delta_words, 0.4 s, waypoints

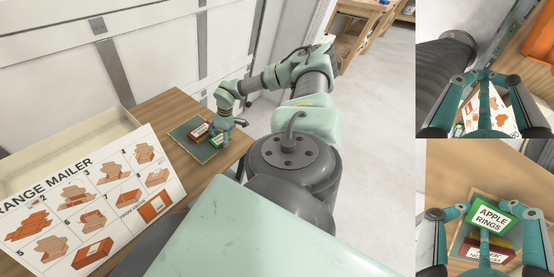R 67 628 553, 0 100 0, -78 0 -63, 59, tips 0 -36 146, 33 18 146, -34 19 146. L -405 388 -193, 0 100 0, -96 0 -29, 0, tips 0 7 146, 7 -4 147, -6 -4 147. Base. Head -57 49. Camera 1492, 0 75 66, 100 0 0

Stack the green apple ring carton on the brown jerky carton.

R up 23 close 15t500506499i490495497m510495497 L right 0 open 1t500496498i495503497m505502498 B500500500 E500499
